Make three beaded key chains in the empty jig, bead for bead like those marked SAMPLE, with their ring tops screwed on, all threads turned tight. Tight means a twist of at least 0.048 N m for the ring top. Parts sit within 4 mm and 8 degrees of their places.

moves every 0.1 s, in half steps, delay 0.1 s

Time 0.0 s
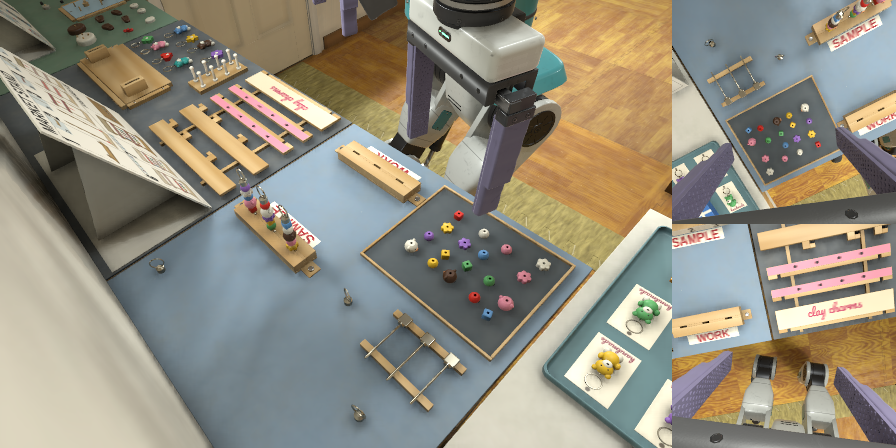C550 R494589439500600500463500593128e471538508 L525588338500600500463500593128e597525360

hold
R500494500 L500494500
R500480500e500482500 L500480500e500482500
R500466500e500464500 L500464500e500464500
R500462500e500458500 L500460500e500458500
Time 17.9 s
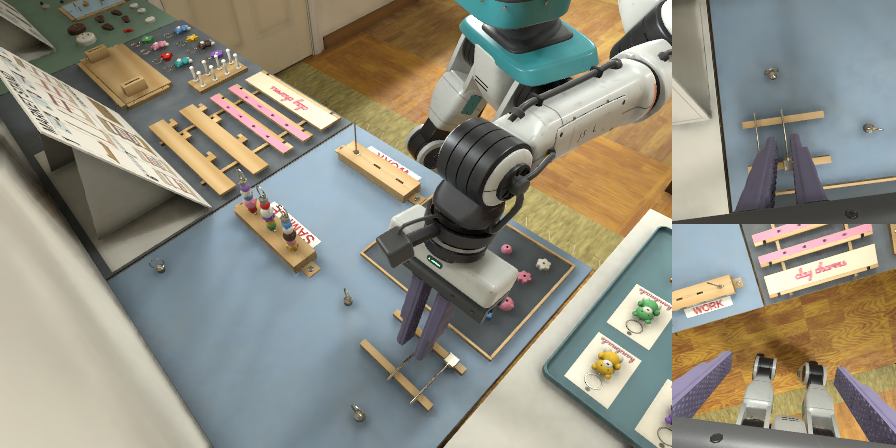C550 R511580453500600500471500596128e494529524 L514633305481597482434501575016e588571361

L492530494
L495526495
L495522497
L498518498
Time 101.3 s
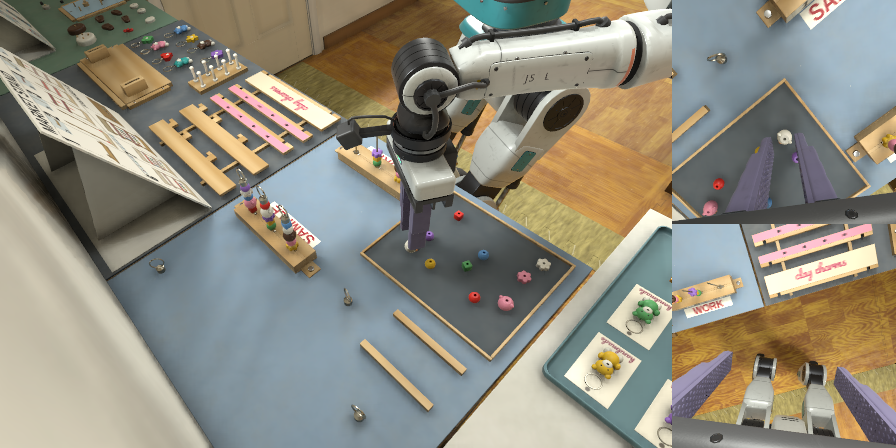C550 R511580453500600500471500596128e494529524 L519633349500600500482500598027e594564359

L500514502500498500500
L500526502
L500528500502498502500
L500524500
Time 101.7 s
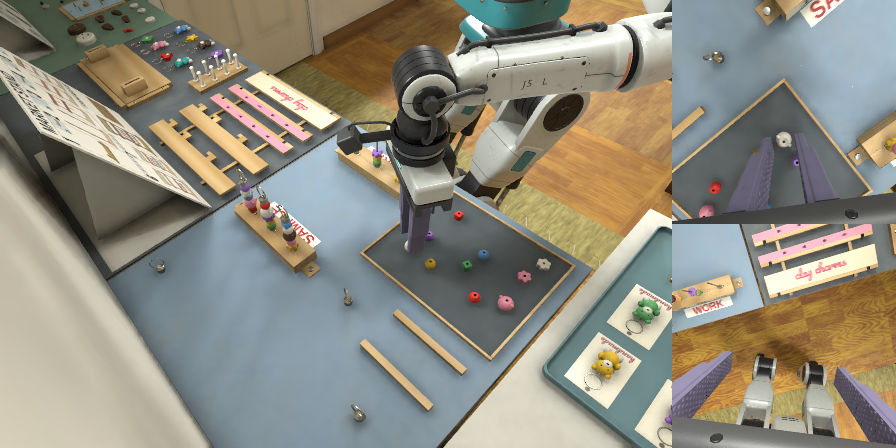C550 R511580453500600500471500596128e494529524 L519636349500600500481500598027e593565359

L500522500500500500500
L500518500
L500510500
hold
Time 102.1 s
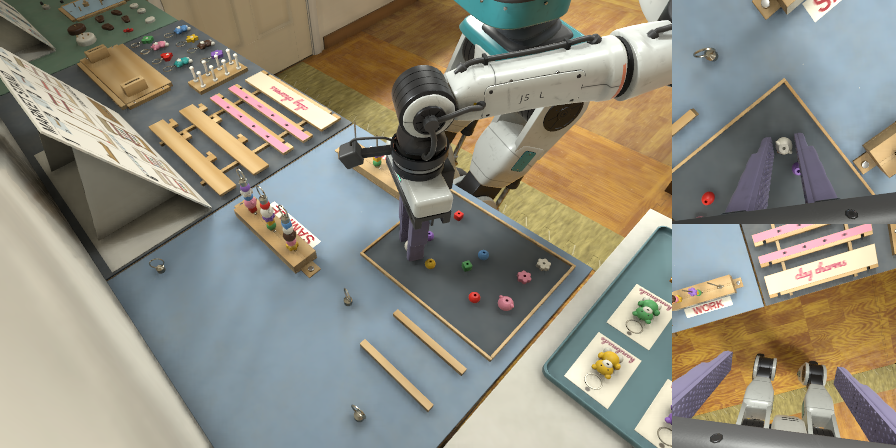C550 R511580453500600500471500596128e494529524 L519641349500600500481500598027e593567359

hold
L498500500500500500488
hold
L500500500
hold
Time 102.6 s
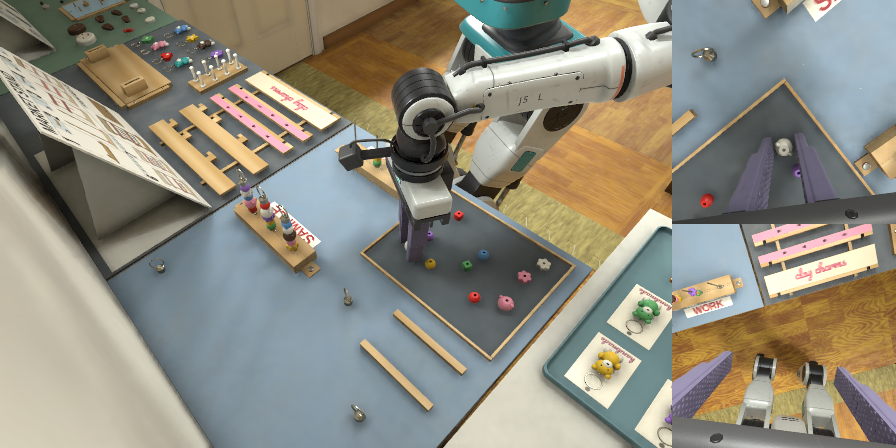C550 R511580453500600500471500596128e494529524 L519641349500600500481500598027e593567359

hold
hold
L500500500500500500496
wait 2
L500480502
L497460507500498500500
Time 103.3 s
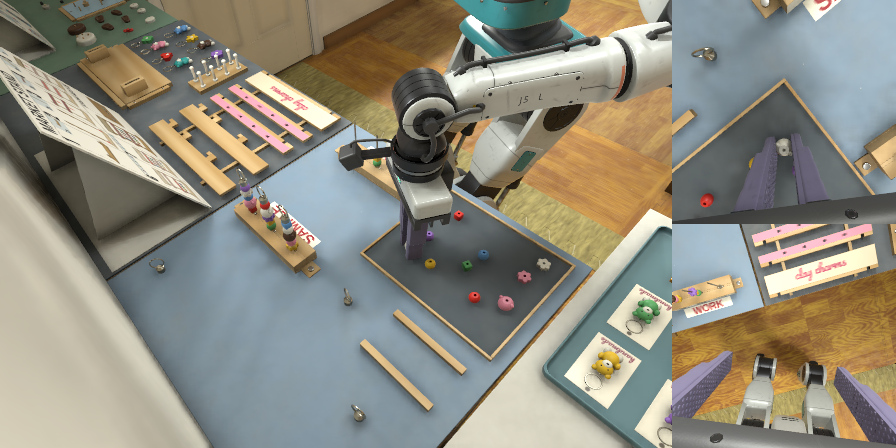C550 R511580453500600500471500596128e494529524 L519641350500600500481500598018e593567359

L493446522500486500500
L491442541500470500500
L488448556500450500500
L484460565502432498500
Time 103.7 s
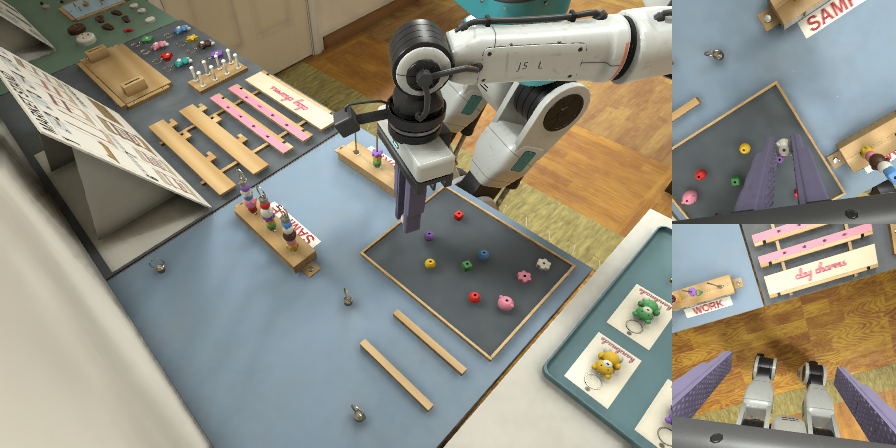C550 R511580453500600500471500596128e494529524 L517628358499600499459500591018e593564359

L482470574502426498500
L479472579500426500500e470502505
L480472581500424500500e466502506
L480472583502424500500
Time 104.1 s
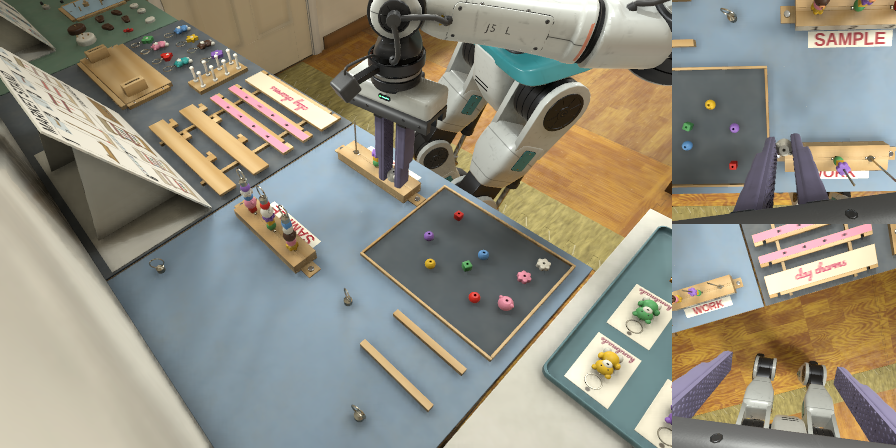C550 R511580453500600500471500596128e494529524 L513622372500600499421500561018e588565360

L481474578502428500500
L482476572500434500500
L488482554500450500500
L492488535502466502500e482492504
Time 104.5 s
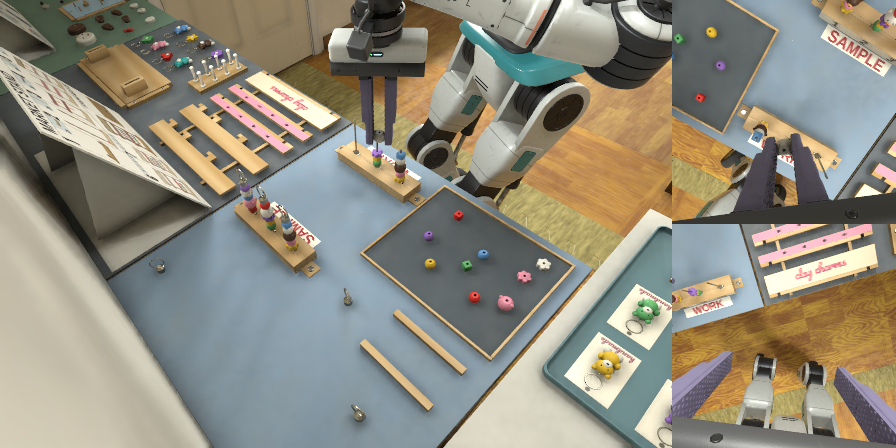C550 R511580453500600500471500596128e494529524 L509616389500600499401500514018e578567362

L496494517502482502500
hold
hold
hold
L501508506
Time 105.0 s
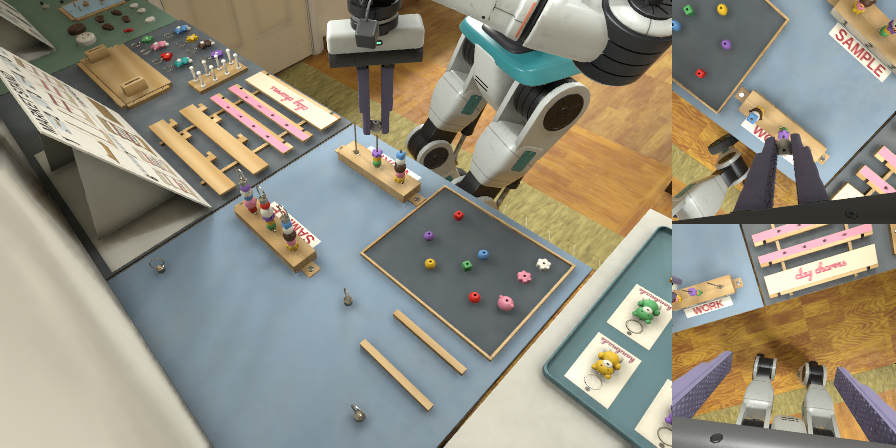C550 R511580453500600500471500596128e494529524 L509615392500600500400500502018e576566363

L503518512502502500500
L502518510
L503514503
L502512502
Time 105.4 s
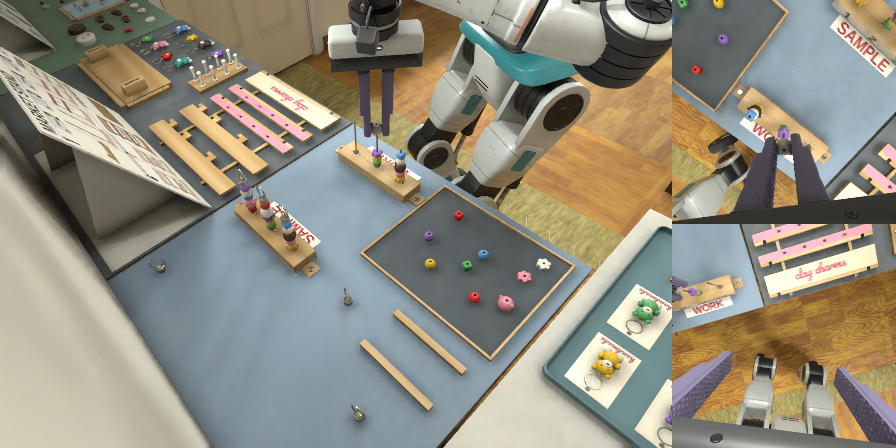C550 R511580453500600500471500596128e494529524 L509618394500600501400500503018e576567363

L500510502
hold
L500502500
hold
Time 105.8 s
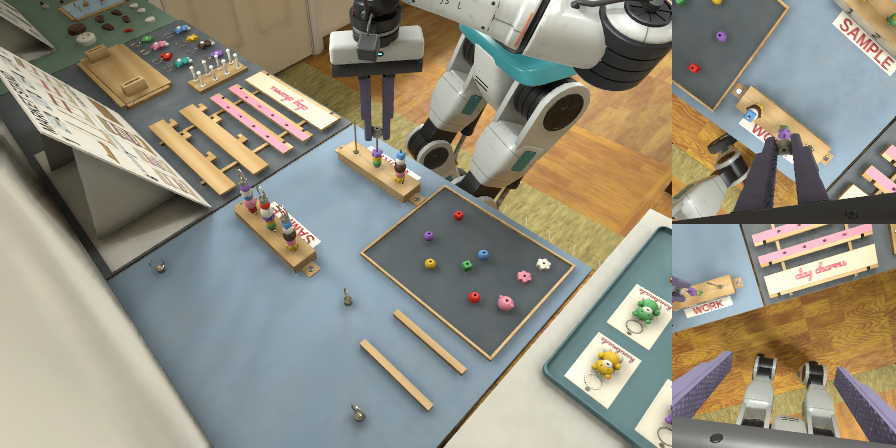C550 R511580453500600500471500596128e494529524 L509620394500600501400500503018e576568363

hold
L500520500
L498538500
L500538500
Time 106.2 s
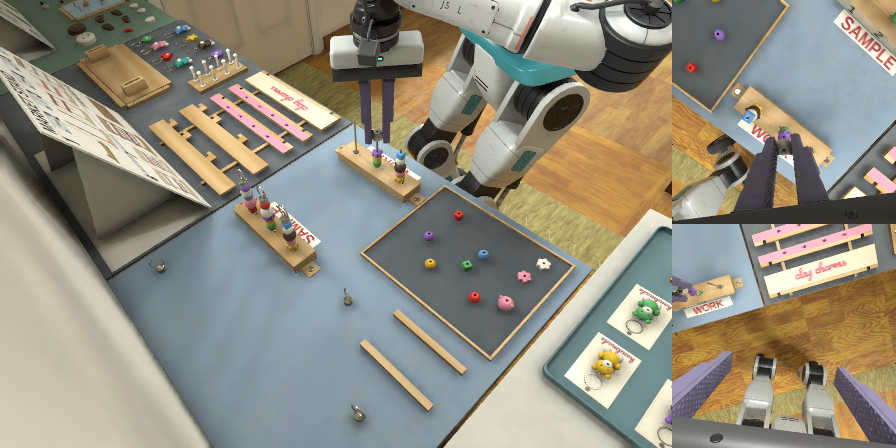C550 R511580453500600500471500596128e494529524 L509623394500600501400500503018e577569363

L500528500500500500511
L500516500
hold
hold
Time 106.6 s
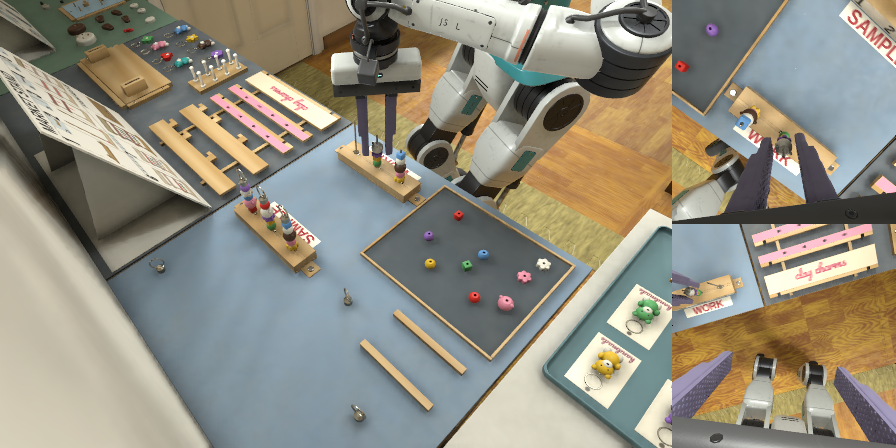C550 R511580453500600500471500596128e494529524 L509628394500600501400500503029e577571364

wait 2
L502478498
L503456493
L512438471500506500500
L524436443500510500492
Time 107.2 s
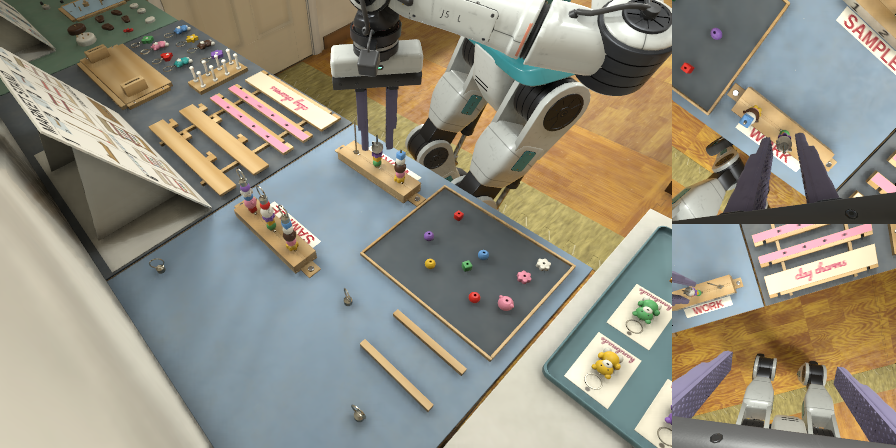C550 R511580453500600500471500596128e494529524 L509623393500600501400500503029e577569363

L536464416500516500500
L545498399500520500500
L547516393500520500500
L547520391500520500500
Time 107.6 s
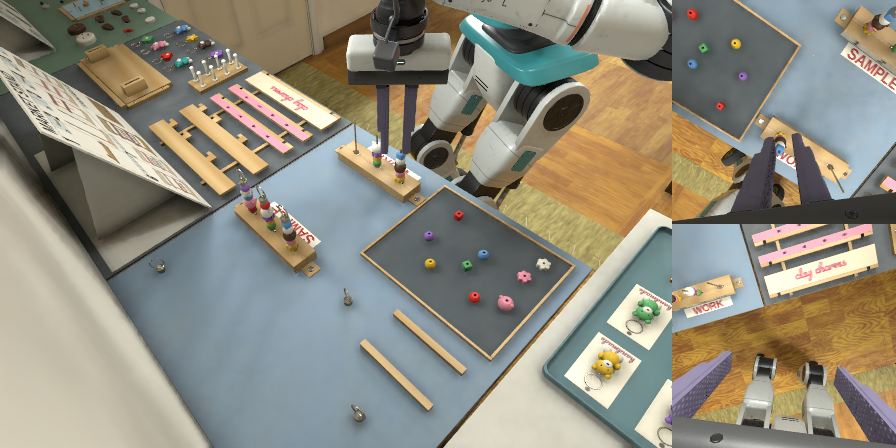C550 R511580453500600500471500596128e494529524 L517616376500600501401499515021e589563359

L547520393500522498500
L545520393498522500500
L545526393498520500500
L546532395498520500500
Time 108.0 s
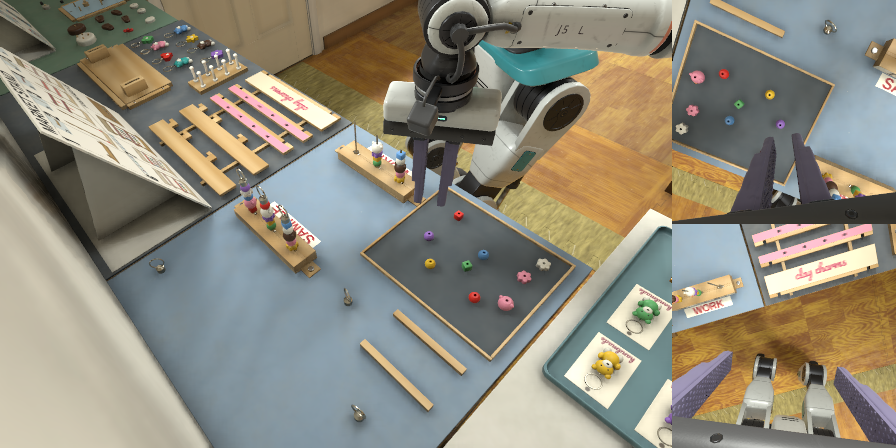C550 R511580453500600500471500596128e494529524 L527620352500600501405499530021e602559358

L541542402498522500500
L538548413498520500500
L526542436498514500500
L517530459498510498500
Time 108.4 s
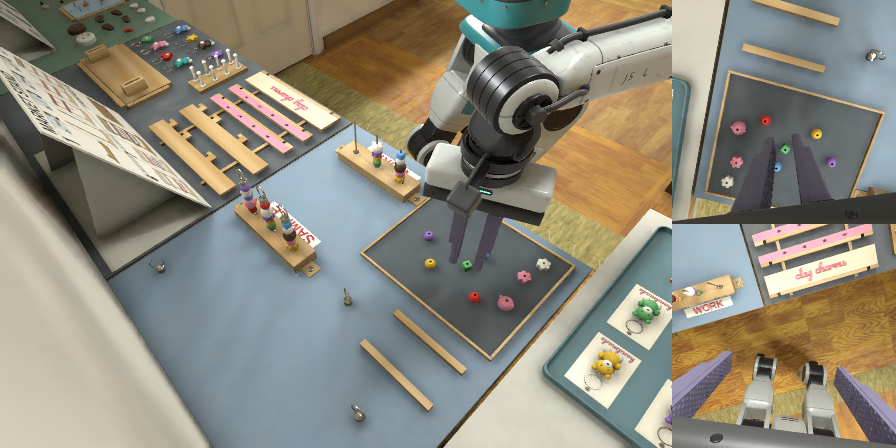C550 R511580453500600500471500596128e494529524 L537630329500600501411499546021e606559358

L506516482
L501506496
hold
hold
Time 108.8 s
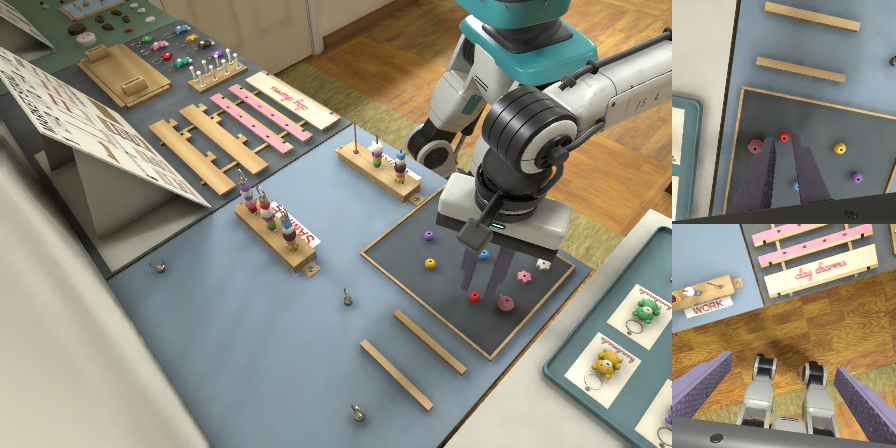C550 R511580453500600500471500596128e494529524 L538633325500600501413500549021e606559358

L498514500
L498526500
L500530500500500502500
L500524500
